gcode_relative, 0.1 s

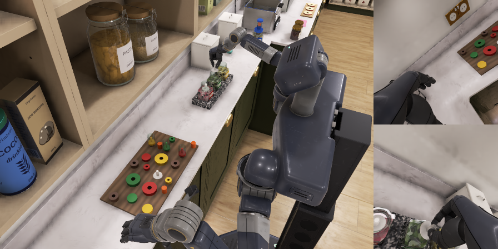R 519 -573 174, 0 0 -100, 95 -32 0, 1, tips 15 36 124, 16 58 126, 6 45 63, -10 43 56, -22 42 51. L 299 457 259, 0 0 -100, -100 0 0, 96, tips 15 12 123, 21 -106 124, 4 -106 125, -13 -107 122, -28 -104 102. Base. Camera 37 760 1047, 32 -66 -68, -90 -44 0

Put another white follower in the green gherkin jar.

T1 G91 G1 X0.4 Y-0.8 Z-4.0 A0.0 B0.0 C0.0 S0.0
